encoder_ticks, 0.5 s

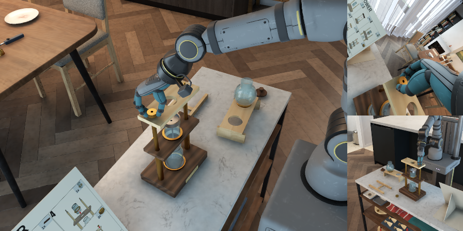R joints -6 3 8 108 9 33 -14, 490 133 304, -2 0 -100, 93 37 -2, 17, tips 13 25 104, 18 54 105, 4 55 105. Torso joints 574. Base. Camera 117 589 843, 41 -60 -69, -85 -52 -5
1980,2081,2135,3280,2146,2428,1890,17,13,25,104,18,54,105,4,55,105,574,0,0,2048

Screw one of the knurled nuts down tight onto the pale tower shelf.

1804,2183,2143,3158,1582,2753,3018,2,15,32,102,17,46,103,4,50,104,574,0,0,2048
